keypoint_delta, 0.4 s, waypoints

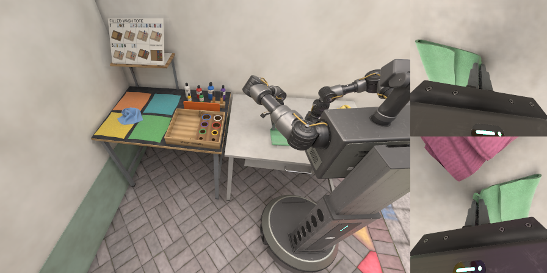R 655 1042 969, -13 99 -5, -11 -6 -99, 3. L 433 1041 993, 11 99 -8, 12 6 99, 4. Base. Camera 1855, -4 74 67, 100 6 0

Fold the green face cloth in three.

R497478476503499522501503513 L496476476502500511503503520 B500500500
